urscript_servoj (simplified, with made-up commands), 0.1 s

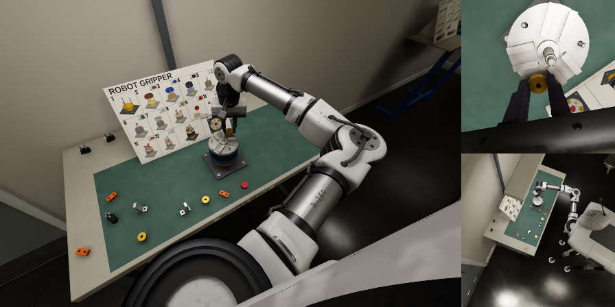R joints 73 92 -85 100 93 -95 -133, 712 -201 994, -1 0 -100, 33 94 0, 24. Torso joints 688. Base. Head -21 51. Camera 241 -27 1473, 59 -22 -78, -36 -93 0
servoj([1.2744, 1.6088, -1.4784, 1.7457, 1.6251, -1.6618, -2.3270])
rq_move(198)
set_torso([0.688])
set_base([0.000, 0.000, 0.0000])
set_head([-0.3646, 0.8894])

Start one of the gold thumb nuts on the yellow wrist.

servoj([1.2743, 1.6414, -1.4940, 1.7470, 1.6467, -1.6436, -1.7662])
rq_move(253)
set_torso([0.681])
set_base([0.000, 0.000, -0.0003])
